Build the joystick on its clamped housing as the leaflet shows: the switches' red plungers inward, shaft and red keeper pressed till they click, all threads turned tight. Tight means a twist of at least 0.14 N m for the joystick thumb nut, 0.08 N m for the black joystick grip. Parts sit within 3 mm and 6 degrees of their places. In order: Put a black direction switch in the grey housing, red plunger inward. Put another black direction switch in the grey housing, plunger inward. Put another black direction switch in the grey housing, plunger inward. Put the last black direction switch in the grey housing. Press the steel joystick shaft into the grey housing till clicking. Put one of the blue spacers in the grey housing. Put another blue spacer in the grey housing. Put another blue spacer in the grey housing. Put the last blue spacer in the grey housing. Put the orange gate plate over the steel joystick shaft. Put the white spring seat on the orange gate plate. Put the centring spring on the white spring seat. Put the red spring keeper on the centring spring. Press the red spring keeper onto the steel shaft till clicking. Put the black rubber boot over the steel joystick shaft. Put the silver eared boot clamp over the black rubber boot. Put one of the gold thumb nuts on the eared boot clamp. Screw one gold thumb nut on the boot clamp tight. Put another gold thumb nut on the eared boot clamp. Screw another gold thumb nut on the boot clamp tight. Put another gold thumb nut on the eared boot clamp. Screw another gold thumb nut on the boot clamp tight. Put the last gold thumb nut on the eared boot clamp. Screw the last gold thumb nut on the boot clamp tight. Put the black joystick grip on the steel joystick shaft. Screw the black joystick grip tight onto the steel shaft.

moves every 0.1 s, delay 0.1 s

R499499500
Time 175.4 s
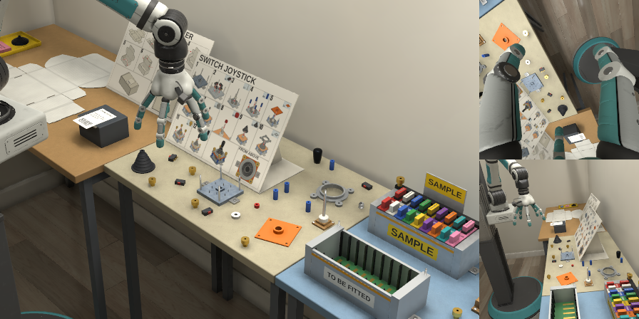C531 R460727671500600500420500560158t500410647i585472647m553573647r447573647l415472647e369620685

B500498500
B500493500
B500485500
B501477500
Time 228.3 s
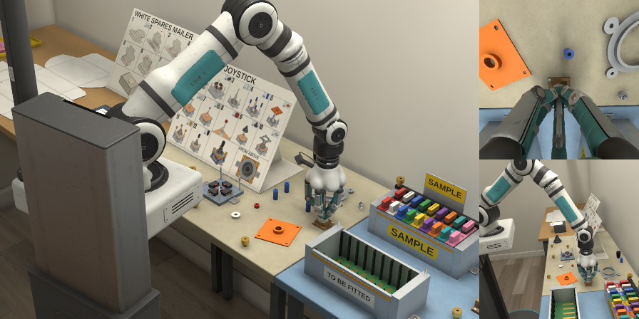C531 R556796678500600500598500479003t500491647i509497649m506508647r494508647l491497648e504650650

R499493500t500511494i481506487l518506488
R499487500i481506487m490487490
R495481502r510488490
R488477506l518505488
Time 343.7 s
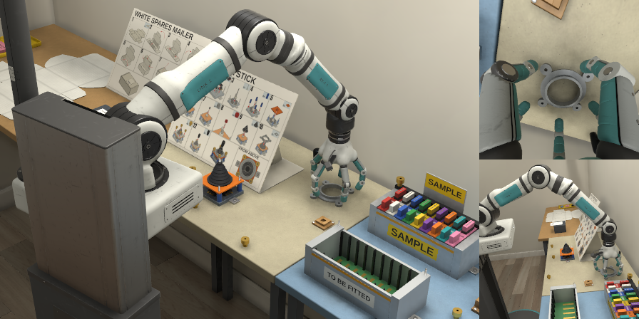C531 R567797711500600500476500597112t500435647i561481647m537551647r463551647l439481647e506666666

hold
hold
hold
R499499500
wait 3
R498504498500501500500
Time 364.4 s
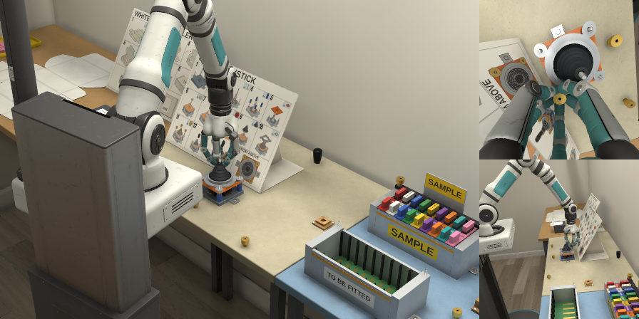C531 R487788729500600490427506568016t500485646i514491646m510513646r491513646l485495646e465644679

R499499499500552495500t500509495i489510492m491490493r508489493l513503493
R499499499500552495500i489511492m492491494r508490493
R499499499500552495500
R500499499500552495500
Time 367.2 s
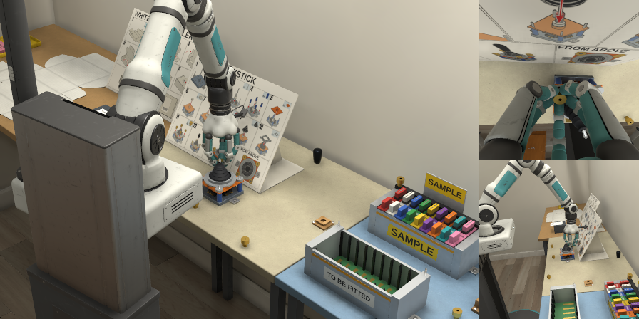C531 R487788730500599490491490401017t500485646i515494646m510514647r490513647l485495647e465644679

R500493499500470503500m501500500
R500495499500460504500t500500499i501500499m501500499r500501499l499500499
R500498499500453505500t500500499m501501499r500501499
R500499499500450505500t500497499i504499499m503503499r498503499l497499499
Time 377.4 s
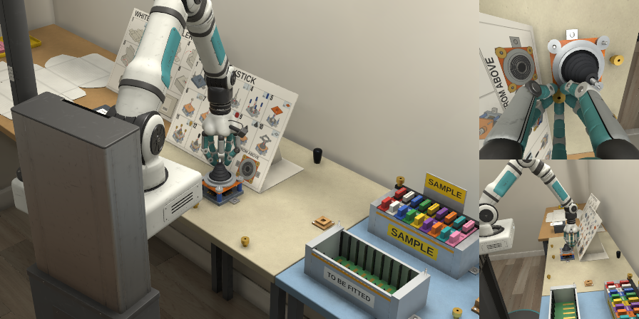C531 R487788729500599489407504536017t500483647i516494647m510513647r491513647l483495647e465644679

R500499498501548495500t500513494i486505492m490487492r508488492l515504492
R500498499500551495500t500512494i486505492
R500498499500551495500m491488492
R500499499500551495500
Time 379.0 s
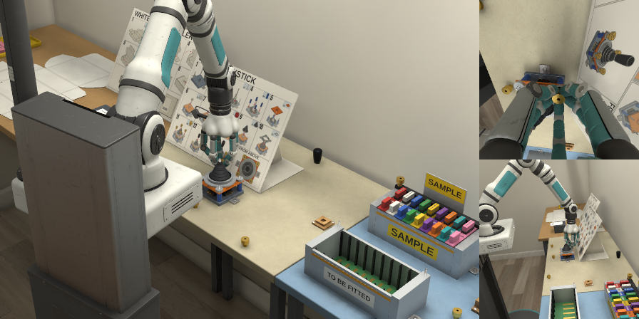C531 R487788730499599490595497469016t500485647i514496646m509513647r490513647l483495647e465644678

R500499498499551495500
R499499498499552495500
R499499498499552494500
R500499498499550495500
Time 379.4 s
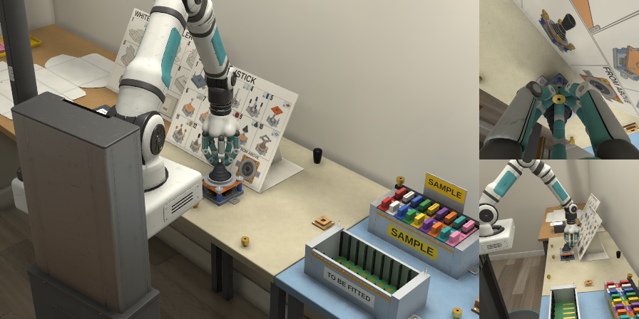C531 R487788730499600490545491411016t500485647i515496646m510513647r491513647l484496647e465644679

R500499498500542496500
R499499498500532497500
R499499499499517498500i488502494m489489491l515503491
R500499499499505499500
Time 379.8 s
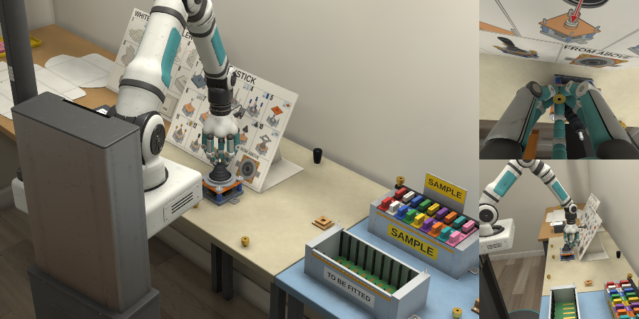C531 R487788730499600490490490401016t500485647i515495646m510513647r491513647l484496647e465644679

hold
R500498498500500500500
hold
Rt500508496i490501495m491491493r506489493l511503494
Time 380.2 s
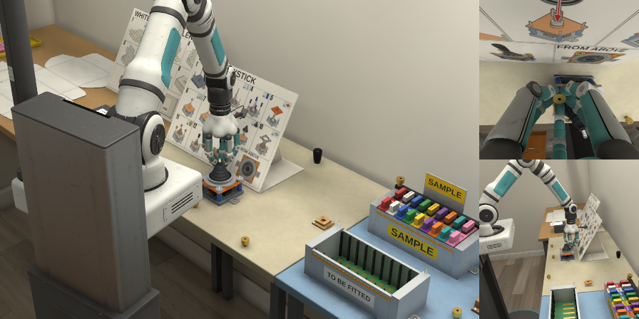C531 R487788730500599490488490401016t500485647i515496646m510513647r491513647l485495646e465644679

R500498499500497501500t500503499i497500499m497497498r502496498l504501498
R500497499500493501500t500499500i501500500m500501500r500501500l499500500
R500495499500483502500
R499494500500472503500m501500500r500501500
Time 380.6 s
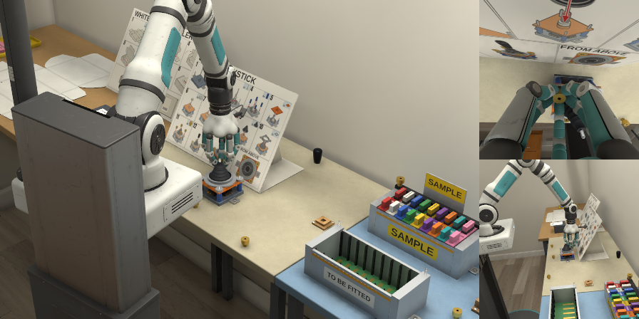C531 R487787730500600490501490401019t500483647i517496647m511514648r490515648l483494647e465643678

R500496500500461504500t500499499i500499499m501500499r500501499l500500499
R500498499500453505500t500497499i502499499m502502499r499502499l497499499
R500499499500450505500t500496500i504498499m503503499r498503499l496499500
R501499499500449505500i503499500m503503499
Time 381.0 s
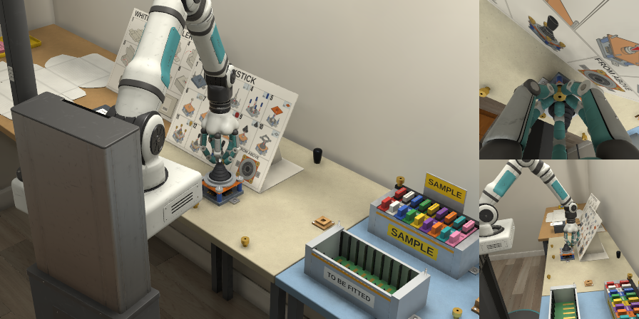C531 R487786730500599490563492423024t500481646i519495646m513516647r489516647l482494646e465643678

R501499499500449505500t500498500m501502500
R500499498500450505500t500499500r499500500
R500499498500450506500i500499501m499500500
R500499499500449506500m499499500
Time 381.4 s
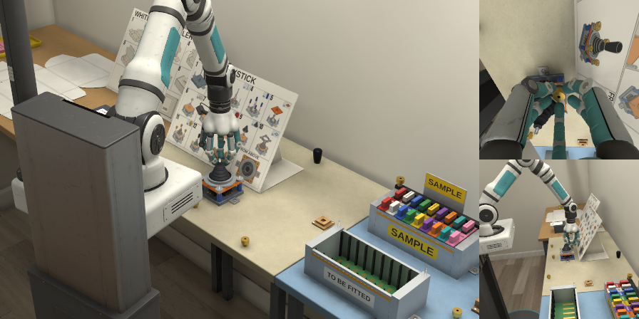C531 R487786730500599490599499489028t500479646i521494646m514518647r487518647l480494646e465643678

R500499499500449505500
R500499499500449505500
R500499498500450505500
R501499498501450506500
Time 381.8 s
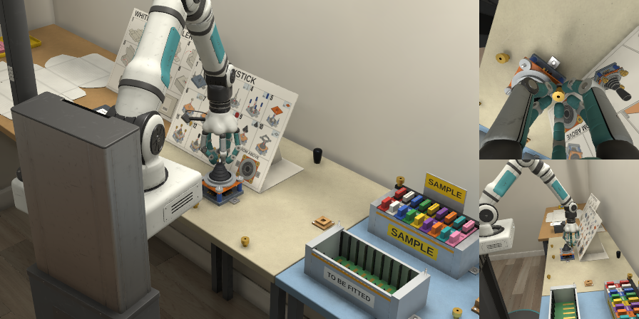C531 R487786730500599489579507561027t500479646i520493647m513517647r487518647l480494646e465643678

R500499499500449506500
R500499499500449505500
R500499499500449505500
R500499499500450505500
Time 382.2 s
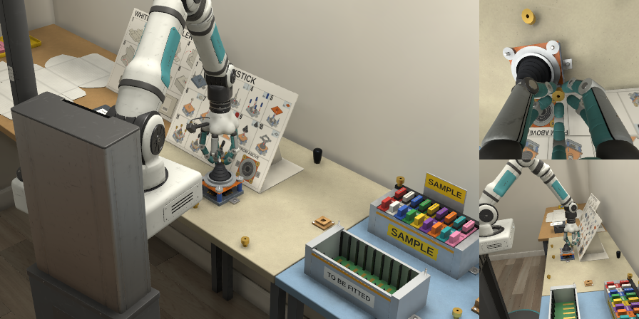C531 R487786730500599489512511599027t500479647i520493647m513517647r487518647l480494646e465643678

R500499499500450505500
R500499499501449505500
R500499499501449506500
R501499498500449505500
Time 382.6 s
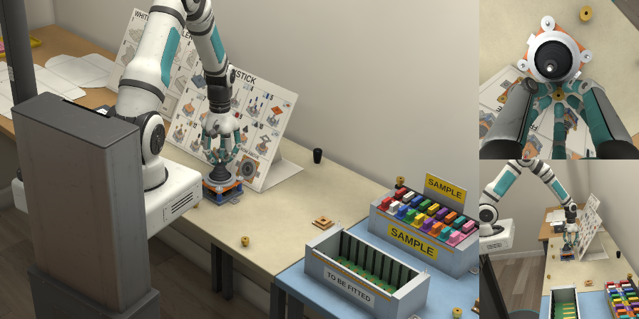C531 R486786730499599490440508579027t500479647i520493647m513517647r487518647l480494646e465643678

R501500498500451505500
R500502498500459504500
R500504498500469503500
R500503498500482502500
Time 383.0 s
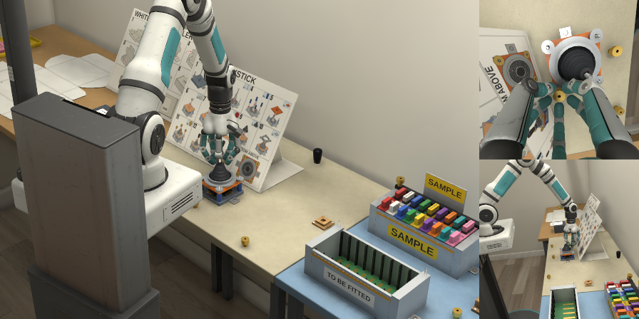C531 R486787730500599489404503529027t500479647i519496646m513517647r487518647l480494646e465644679

Ri502497501
Ri503496501
hold
Rt500502500i502496501m499499500r501498500l501500500
R501500497501501500500t500505500i502497501m497496500r503496500l504501500
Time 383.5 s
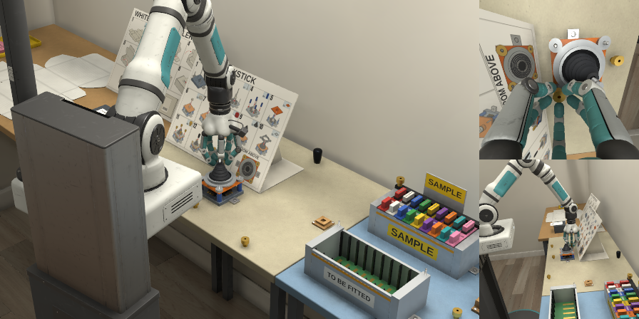C531 R486788730500599489403502524027t500479647i518496645m513517647r487517647l480494646e465644679

R501500497501503500500r503496500
R501500498500506499500m497496500r503496500l504501500
R500500498500511499500t500499500m496496500r503495500l504501501
R500500498501521498500m499499499r503495499l504501500
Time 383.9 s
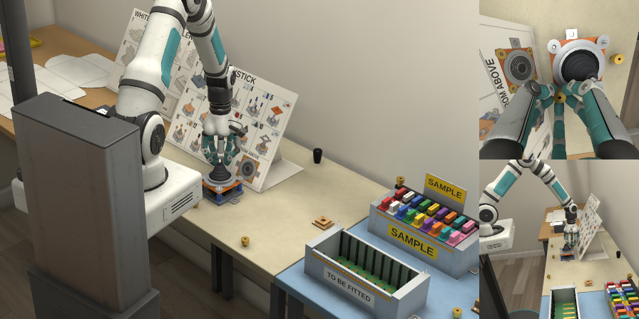C531 R487788730500599489405503532019t500482647i518494645m511514648r490513647l484495647e465644679

R500500497501532497500r500500499l505502500
R500500497500542496500t500505498i498501499m496495497r503495497l504501497
R500500498500548495500t500509496i492503496m493491495r506491494l510503494
R500500498500551495500t500512494i487505493m490487492r509486491l515503490
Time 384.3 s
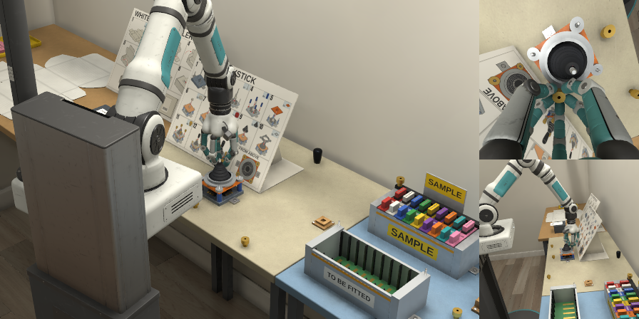C531 R487788730500599490432507573017t500482647i518494646m510513647r492514647l484496647e465644679

R500499498500552495500i489504494
R500499497500551495500i490504495
R500499497500551495500i491504495r507487492
R500499497499551495500
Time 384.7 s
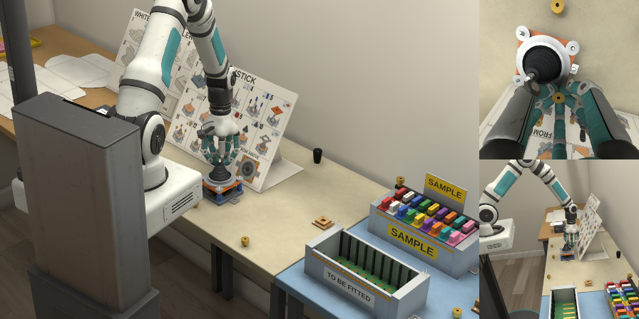C531 R487788730500600490501510600015t500483647i516494645m509511646r492513646l485496647e465644679

R499499498499551495500
R499499498500552495500
R499499498500552494500
R499499498500551494500
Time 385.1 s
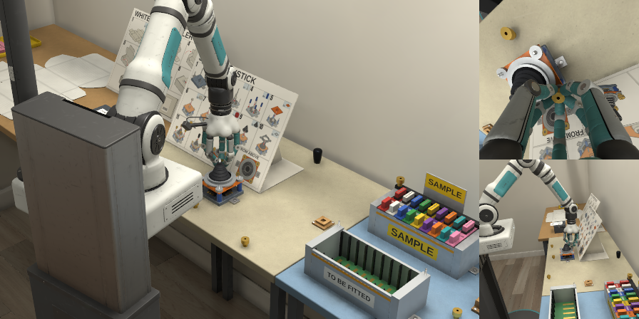C531 R487788730500599490577507563015t500483646i516494644m508512646r492513647l484496647e465644679

R499499498500551495500
R499499498500551495500i493503496r507486491
R499499498500552495500
R499499499500552495500
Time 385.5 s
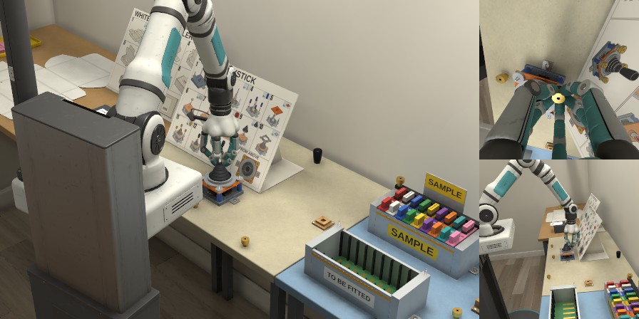C531 R487788729500600490600499492015t500483646i516495644m508512646r492513647l484496647e465644678

R499499499500551495500
R499499499500551495500i493502498m491488492r507485491l515504492
R499499499500551495500
R499499499500551495500
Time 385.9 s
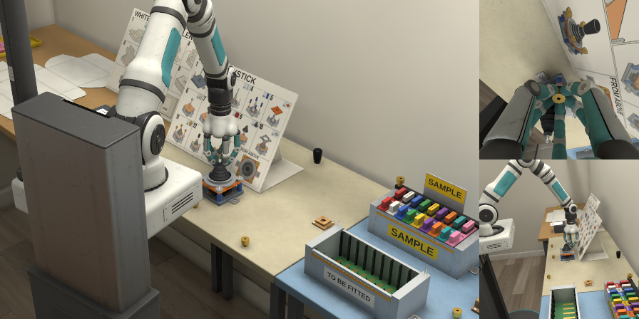C531 R487788729500600490566493425015t500484646i516495645m508512647r491513647l484497647e465644678

R499499499500552495500t499509496i493502496r508484490
R499499499499549495500
R499499500499541496500
R500499500500530497500
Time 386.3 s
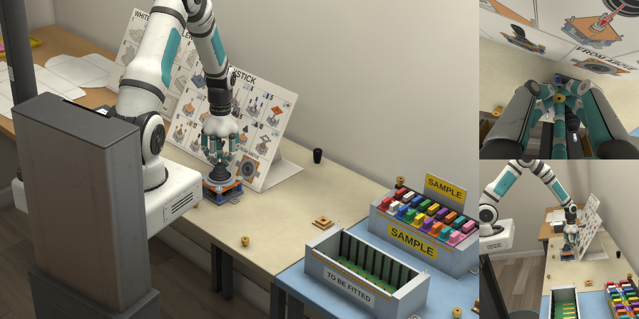C531 R487788729500599489502489401015t500484646i516495645m509512647r492513647l485497647e465644679

R500499499500516498500m489488490l514502492
hold
Rt499506497i496501499m491491493r506487492l510501495
Rt499506497i497501499m492491493l509501495
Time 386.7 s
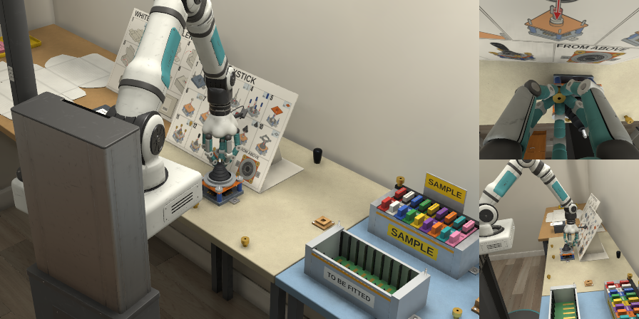C531 R487788729500599490488490401016t500483646i517494645m509512647r492513647l485497647e465644679

R500499500500499500500t500504498i498501499m495494496r503492496l506501497
R500498500500496501500t500501499i499500499m499499499r501499499l501500499
R500497500500490501500t500499500i500500499m500500499r500501500l499500500
R500495500500479502500m500500499
R500494500500468504500t500499500i501499500r500500499
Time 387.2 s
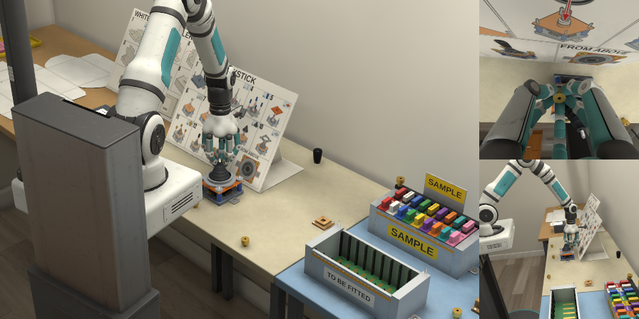C531 R487788730500599490500490401019t500482646i517494645m510515647r491515648l483497647e465643678

R500496499500458505500t500499500m500500499r500500499l499500500
R501498499500452505500t500497500i503499500m501500499r498502499l497499499
R501499499500449505500t500498500m502500499
R500500499500449505500i501500500l498499500
